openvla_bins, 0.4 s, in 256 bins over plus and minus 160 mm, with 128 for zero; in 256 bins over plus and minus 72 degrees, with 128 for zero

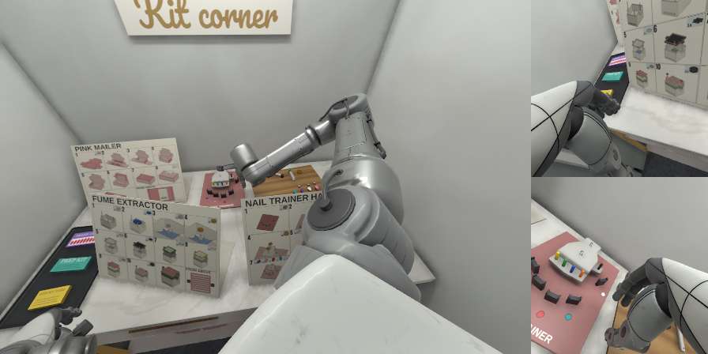R -102 17 803, 0 75 66, -14 -66 74, 41, tips 14 22 134, 25 80 135, 7 80 135, -11 43 72. L -413 356 393, 0 75 66, 80 40 -46, 104, tips 9 10 133, 25 -112 135, 6 -113 135, -11 -113 131. Base. Head -53 41. Camera 660, 0 -75 -66

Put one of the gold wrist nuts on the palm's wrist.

147 136 119 128 106 109 102 128 128 128 128 128 128 128 128 128 128 128 128 128 128 128 128 128 128 255 128 128 128 128 128 128 128 128 128 128 128 128 128 128 128 128 128
